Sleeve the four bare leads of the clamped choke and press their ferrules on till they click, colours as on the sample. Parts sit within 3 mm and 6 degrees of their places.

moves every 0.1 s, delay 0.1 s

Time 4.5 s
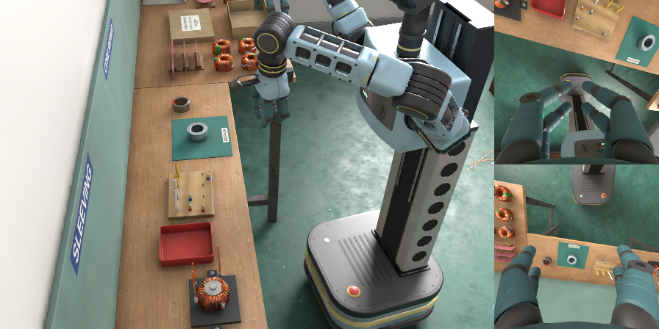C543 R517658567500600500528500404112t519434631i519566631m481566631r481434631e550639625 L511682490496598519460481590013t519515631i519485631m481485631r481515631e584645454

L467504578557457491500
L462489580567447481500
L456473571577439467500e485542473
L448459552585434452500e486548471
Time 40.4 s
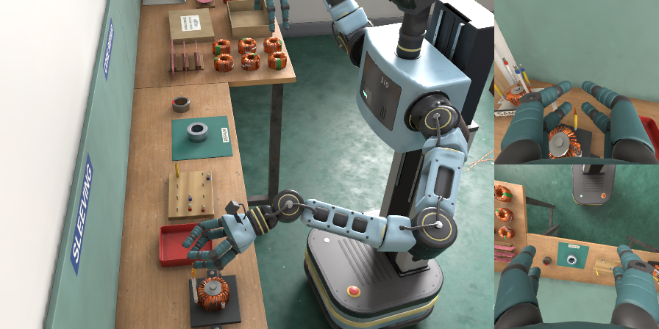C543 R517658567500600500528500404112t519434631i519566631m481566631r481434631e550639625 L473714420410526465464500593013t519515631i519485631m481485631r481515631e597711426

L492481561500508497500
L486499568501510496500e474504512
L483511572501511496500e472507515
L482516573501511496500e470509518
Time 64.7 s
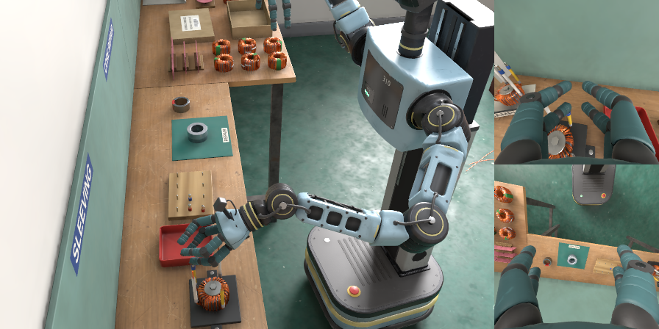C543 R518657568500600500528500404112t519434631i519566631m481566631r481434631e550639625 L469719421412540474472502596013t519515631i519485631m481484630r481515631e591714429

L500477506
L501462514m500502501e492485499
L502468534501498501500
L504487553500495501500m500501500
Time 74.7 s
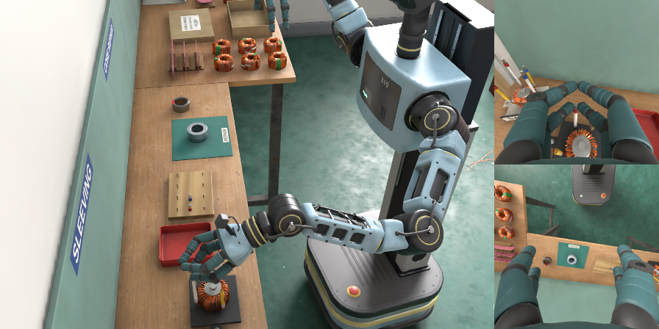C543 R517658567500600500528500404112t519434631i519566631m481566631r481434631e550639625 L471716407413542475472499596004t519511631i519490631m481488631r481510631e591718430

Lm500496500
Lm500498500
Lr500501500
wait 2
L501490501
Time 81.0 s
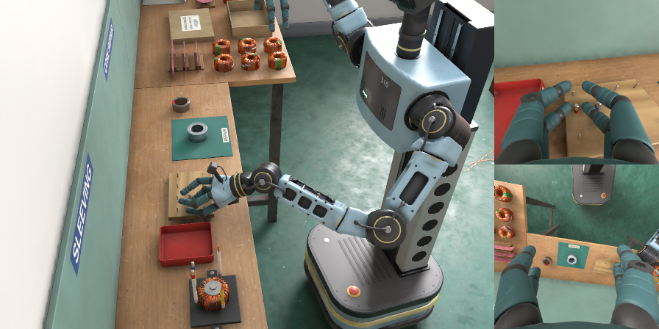C543 R517658567500600500528500404112t519434631i519566631m481566631r481434631e550639625 L462743480410542506507500600013t519515631i519485631m481485631r481515631e582736449

Lt500494500i500506500m500505500r500494500
Lt500494500i500506500m500505500r500494500
Lt500495500i500505500m500505500r500494500
Lt500498499i500504498m500504498r500495498
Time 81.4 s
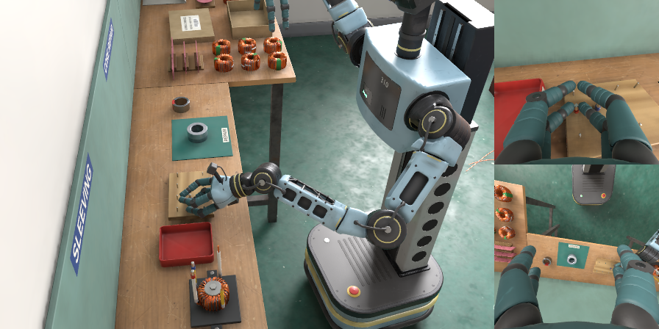C543 R517658567500600500528500404112t519434631i519566631m481566631r481434631e550639625 L462744480410542506507500600000t519507632i519492632m481490632r481509632e582736449

Lt500496497i500507496m500508496r500491495
Lt500498498i500504497m500505497r500495496
Lr500495497
hold
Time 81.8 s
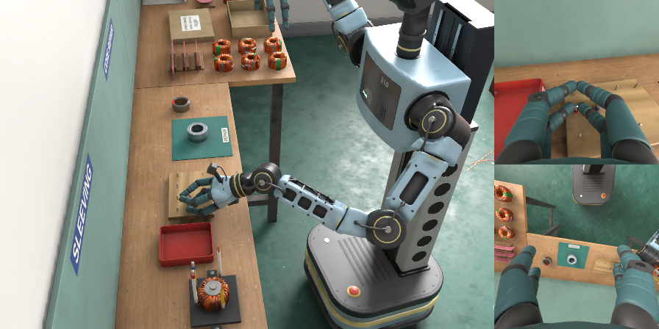C543 R517658567500600500528500404112t519434631i519566631m481566631r481434631e550639625 L462744480410542506507500600000t519506631i519493631m481490631r481509631e582736449

Lr500495498
L501497500
L501486500
L501471500
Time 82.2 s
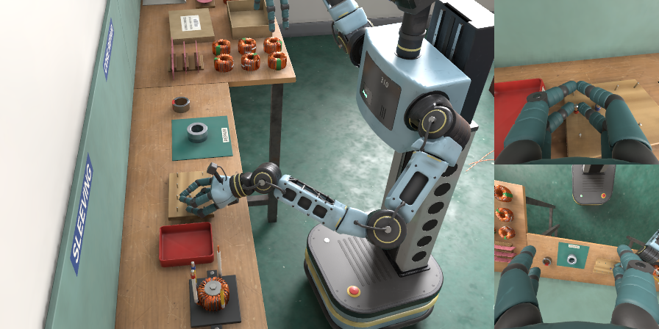C543 R517658567500600500528500404112t519434631i519566631m481566631r481434631e550639625 L462742480410542506507500600000t519506631i519493631m481490631r481509631e581736449

L501452499e489481492
L503439496
L507436483500499500500
L512441468501497500500
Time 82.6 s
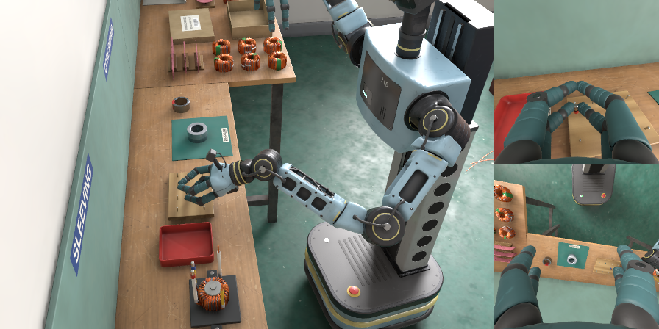C543 R517658567500600500528500404112t519434631i519566631m481566631r481434631e550639625 L463727479410542506507500600000t519506631i519493631m481490631r481509631e578730446

L517455450500494500500
L521467438500492500500e520484473
L523478431500490500500e526486472
L524483429500490500500e529486473
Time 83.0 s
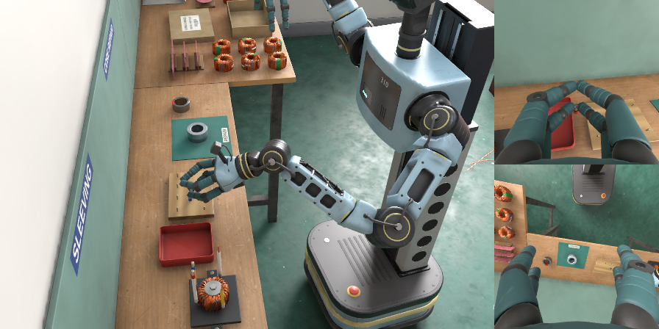C543 R517658567500600500528500404112t519434631i519566631m481566631r481434631e550639625 L469715459409542498498500600000t519506631i519493631m481490631r481509631e583725438

L524485428500490500500e530487476
L524485428500490500500e530487478
L524485427500490500500e529486480
L524485427500490500500
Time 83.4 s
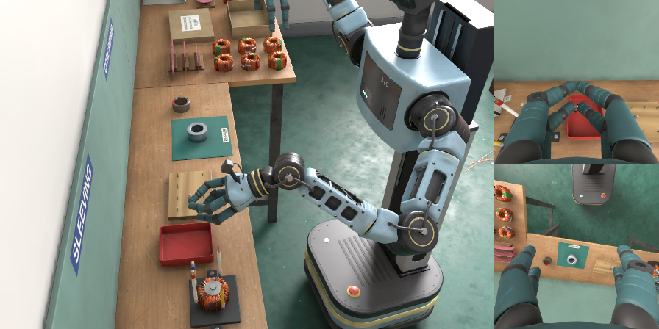C543 R517658567500600500528500404112t519434631i519566631m481566631r481434631e550639625 L475711439410542490489500599000t519506631i519493631m481490631r481509631e592720431

L524485428500490500500
L525486428499490500500
L524489431499490500500
L522495436499490500500
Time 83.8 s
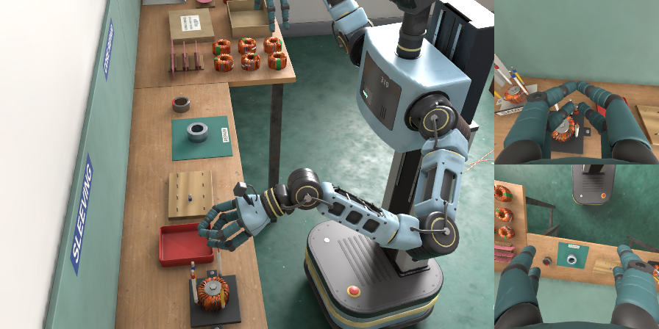C543 R517658567500600500528500404112t519434631i519566631m481566631r481434631e550639625 L482707417411542481479500598000t519506631i519493631m481490631r481509631e600716426

L517507451500492500500
L511517469e515499496
L506517485t500499499
hold
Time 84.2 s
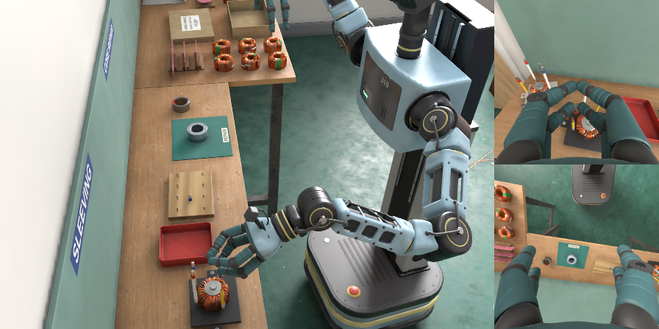C543 R517658566500600500528500404112t519434631i519566631m481566631r481434631e550639625 L486710404413542476473500596000t519506630i519493630m481490631r481509631e605715425

hold
L501501500
hold
hold
L501499501
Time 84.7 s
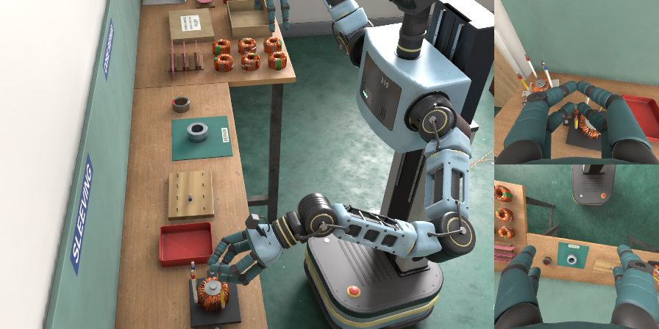C543 R517658567500600500528500404112t519434631i519566631m481566631r481434631e550639625 L486712403413543475473500596000t519507630i519494630m481490631r481509631e605715425

hold
L501498502
hold
hold
L501499502
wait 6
L501506501499500501500
L500512501
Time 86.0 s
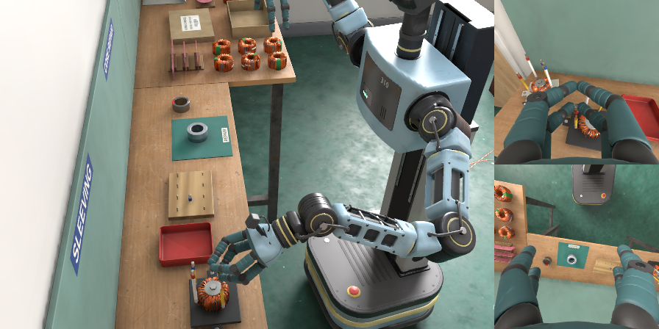C543 R517658567500600500528500404112t519434631i519566631m481566631r481434631e550639625 L486712404413542475473500596000t519507630i519494630m481490631r481509631e605715425

L501516501
L501516501
L501515502
L501514502
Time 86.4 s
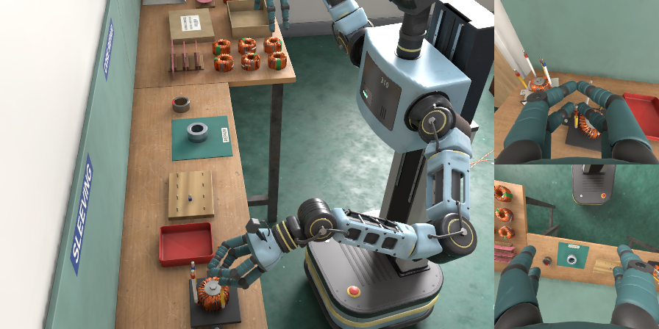C543 R517658567500600500528500404112t519434631i519566631m481566631r481434631e550639625 L486717404413542475473500596000t519507630i519494630m481490631r481509631e607717425

L501513501
L501512501
L501508501t500501500i500500499m500502499r500498499
Lt500505501i500495501m500498500r500503500
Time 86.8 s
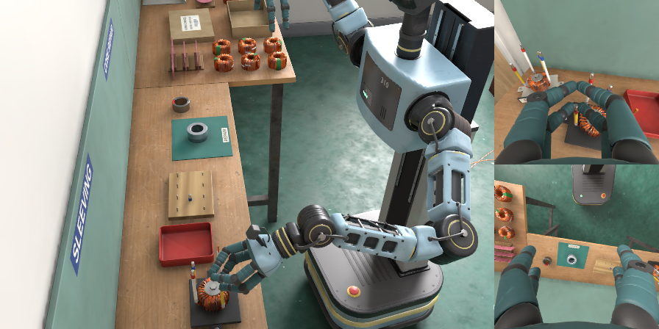C543 R517658567500600500528500404112t519434631i519566631m481566631r481434631e550639625 L486721404413542475473500596000t519507630i519494630m481490631r481509631e608718425

Lt500507501i500492501m500496500r500506500
Lt500506501m500495500r500506500
Lt500504500i500495500m500497500r500504500
hold
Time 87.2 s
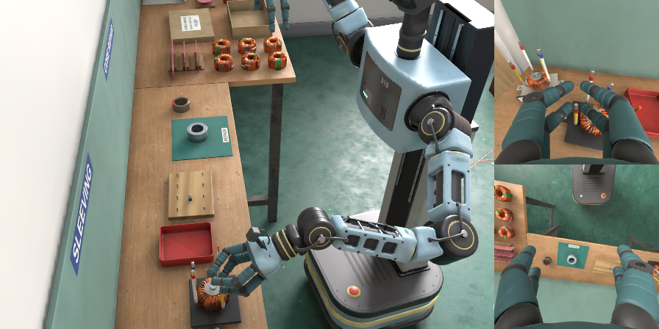C543 R517658567500600500528500404112t519434631i519566631m481566631r481434631e550639625 L486722404413542475473500596011t519514631i519487631m481486631r481514631e608718425

hold
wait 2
L500490501
L500483503
L498483508
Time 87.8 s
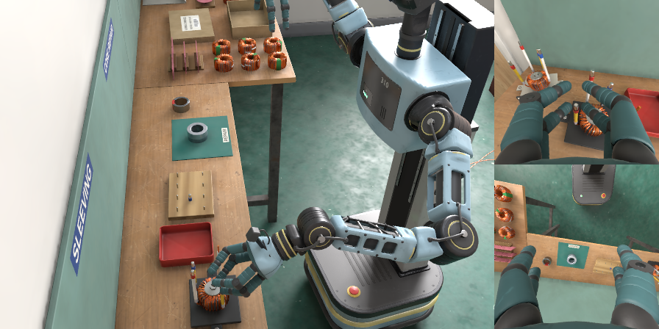C543 R517658567500600500528500404112t519434631i519566631m481566631r481434631e550639625 L486721404413542475473500596014t519515631i519485631m481485631r481515631e607718425

L497490513
L497499512
L498507508
L499513503
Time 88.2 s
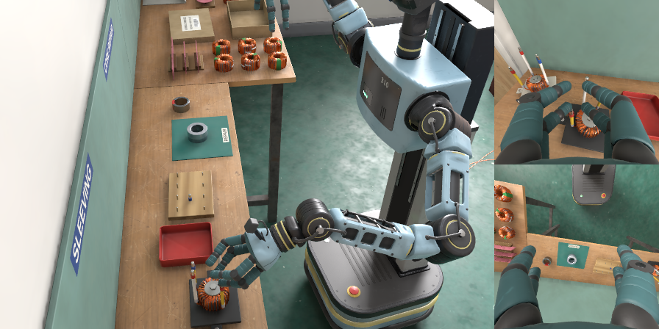C543 R517658567500600500528500404112t519434631i519566631m481566631r481434631e550639625 L485718407413542475473500596014t519515631i519485631m481485631r481515631e606718426

L500516501
L499521500501500499500
L498525500
L497525499
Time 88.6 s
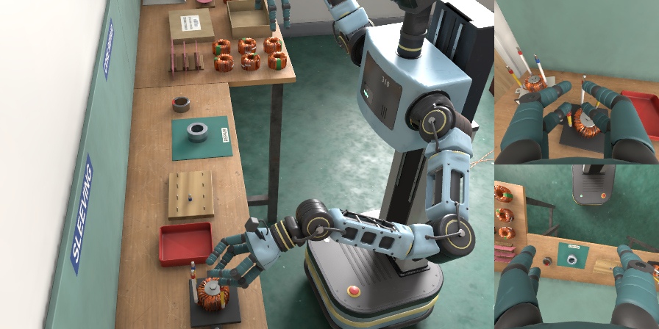C543 R518657567500600500528500404112t519434631i519566631m481566631r481434631e550639625 L485719407412540474473501596014t519515631i519485631m481484631r481515631e606719426

hold
Lm500501501
hold
hold
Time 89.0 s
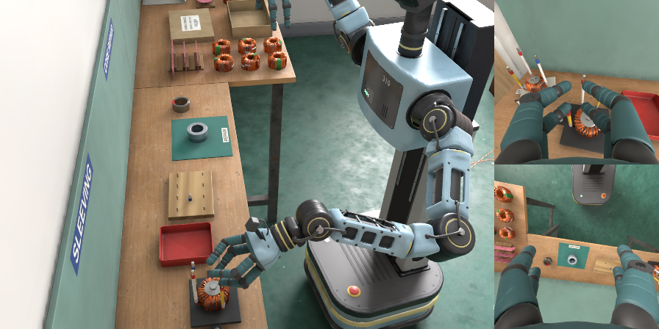C543 R518657568500600499528499404112t519434631i519566631m481566631r481434631e550639625 L485719407412539474473503596014t519515631i519485631m481484630r481515631e606720426

L499511499m500502502
L500497500
L500476501e494488497
L499458503e489484497
L496450517502502500500m500503500
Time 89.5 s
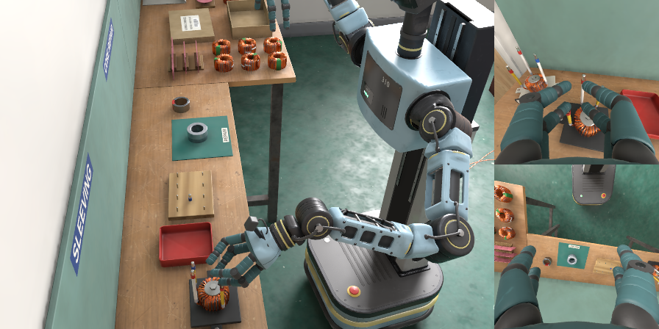C543 R517658566500600500528500404112t519434631i519566631m481566631r481434631e550639625 L484715407413542475473501596014t519515631i519485631m481485632r481515631e604717425

L494458535501505501500m500500499
L489481552500508501500
L483502562500510501500
L480516566500510500500
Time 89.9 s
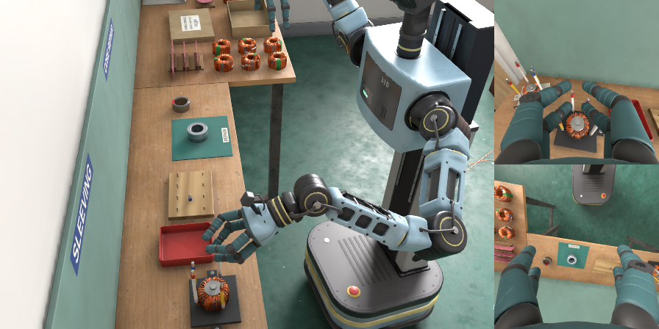C543 R517657567500600500528500404112t519434631i519566631m481566631r481434631e550639625 L482706420411542481479500598014t519515631i519485631m481485631r481515631e599717427

L480521569500511500500e481516513
L481523570500511500500e480516514
L482523571500511500500e479516516
L481524571500511500500e477517519
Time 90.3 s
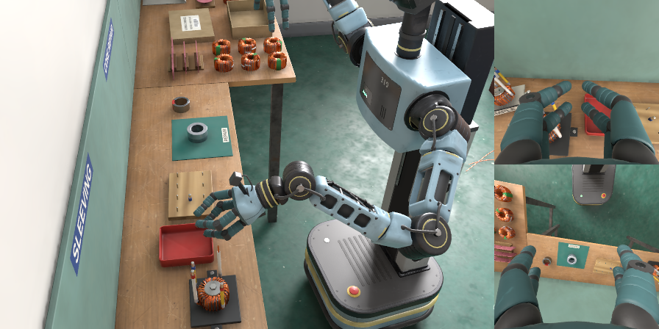C543 R517657567500600500528500404112t519434631i519566631m481566631r481434631e550639625 L475713441410542490490500599014t519515631i519485631m481485631r481515631e593722431

L481524571500511500500e476517522
L480524570500511500500e475517524
L481524570500511500500e475516525
L481524570500511500500e474515527
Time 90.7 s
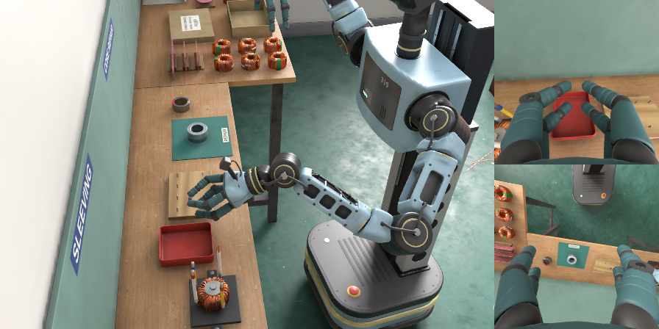C543 R517658567500600500528500404112t519434631i519566631m481566631r481434631e550639625 L469721462409542501501500600014t519515631i519485631m481485631r481515631e586727438

L481524569500511501500e475513529
L482526565500511501500e478513529
L485530558500510500500e482512527
L490533543e490513521
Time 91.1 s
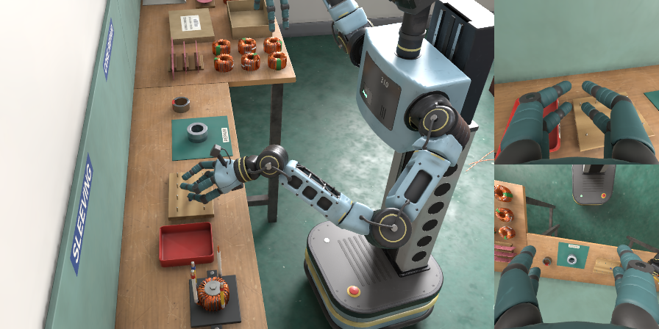C543 R517657567500600500528500404112t519434631i519566631m481566631r481434631e550639625 L463729483410542511512500599014t519515631i519485631m481485631r481515631e579731447

L494532527
L498524513
hold
L501506501
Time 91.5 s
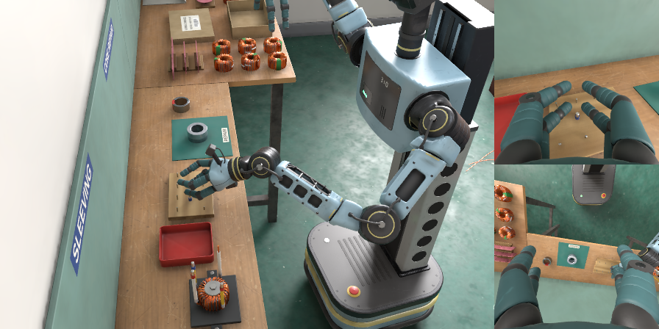C543 R517658567500600500528500404112t519434631i519566631m481566631r481434631e550639625 L462737489410542513515500599014t519515631i519485631m481485631r481515631e578734450

hold
hold
hold
hold
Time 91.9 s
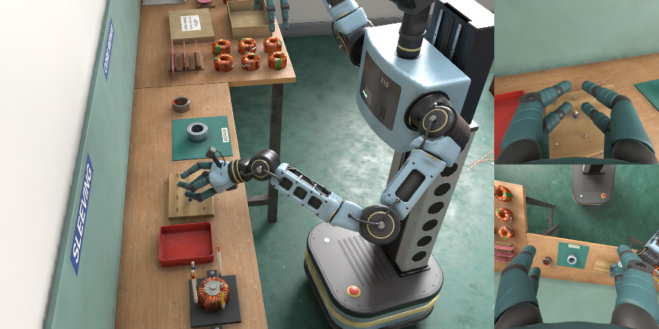C543 R517658567500600500528500404112t519434631i519566631m481566631r481434631e550639625 L462738489410542514515500599014t519515631i519485631m481485631r481515631e578734450

hold
hold
L501499499
hold
hold
hold
hold
L501500500
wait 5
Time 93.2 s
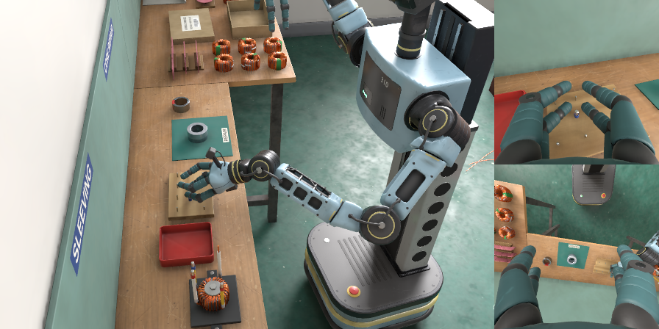C543 R517658567500600500528500404112t519434631i519566631m481566631r481434631e550639625 L462738489410542514515500599014t519515631i519485631m481485631r481515631e578734450

hold
L501505500
L501511500
L501515500
L501516500
L501512500
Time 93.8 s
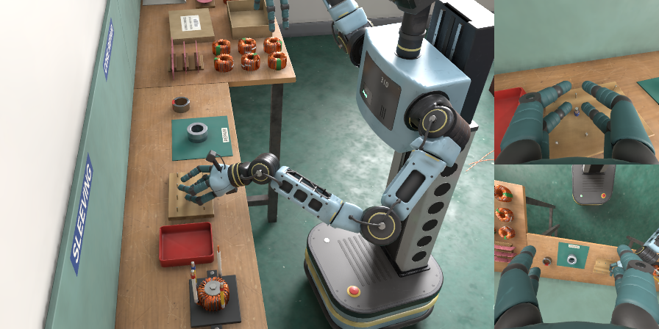C543 R517658567500600500528500404112t519434631i519566631m481566631r481434631e550639625 L461742489410542514515500599014t519515631i519485631m481485631r481515631e579736451

hold
hold
Lt500495500i500504500m500506500r500495500
hold
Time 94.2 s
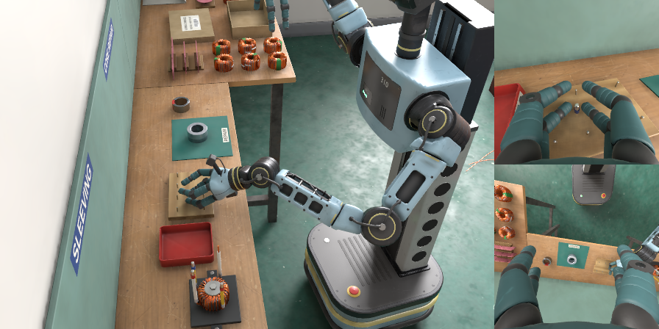C543 R517658567500600500528500404112t519434631i519566631m481566631r481434631e550639625 L462744489410542514515500599010t519513631i519487631m481488631r481513631e579736451

Lt500495500i500504500r500495500
Lt500495500i500504500m500506500r500495500
Lt500495500i500504500m500501500r500499500
Lt500495500i500504500
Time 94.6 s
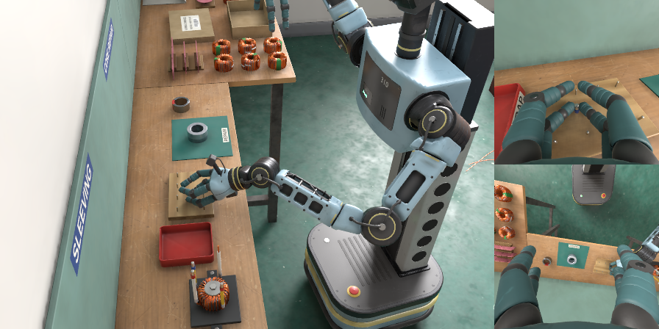C543 R517658567500600500528500404112t519434631i519566631m481566631r481434631e550639625 L462744489410542514515500599001t519507631i519491631m481490632r481511632e579736451

Li500504500r500500499
Lt500499500i500501500m500503499r500497499
Lt500496498i500505497m500509497r500492497
Lt500497498i500505498m500508497r500493498
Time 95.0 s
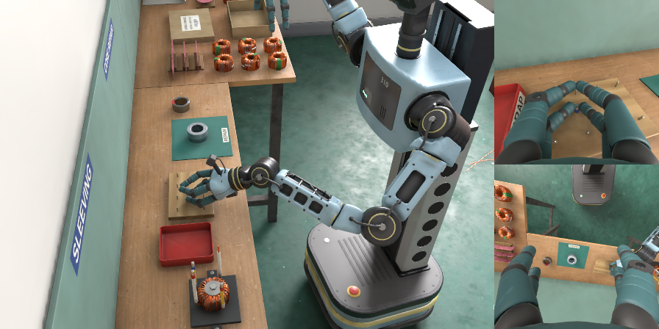C543 R517658567500600500528500404112t519434631i519566631m481566631r481434631e550639625 L462744489410542514515500599000t519505631i519492631m481491632r481511631e579736451

Li500504498
hold
hold
L501488500
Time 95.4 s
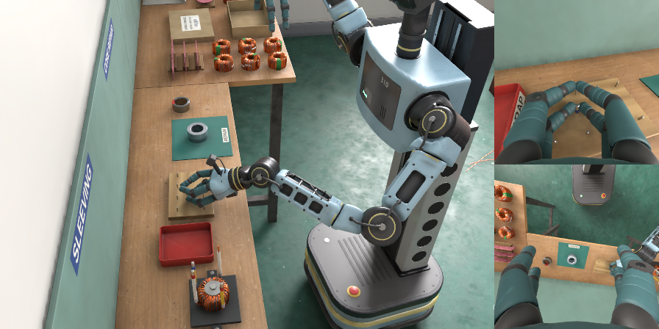C543 R517658567500600500528500404112t519434631i519566631m481566631r481434631e550639625 L462744489410542514515500599000t519505631i519492631m481492631r481511632e579736451

L502476498
L505465487501498501500
L510461474501495500500e503486483
L515462459500492500500e510485477
